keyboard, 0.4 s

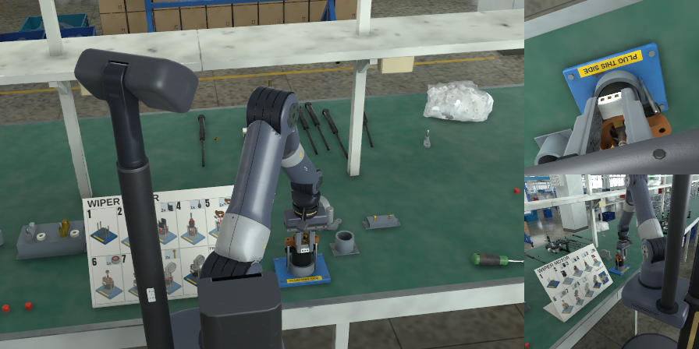R 95 1077 1355, 0 100 2, -99 0 -14, 23. Base. Camera 1200, -1 53 85, 100 2 0

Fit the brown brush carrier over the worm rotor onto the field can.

> f10 x22
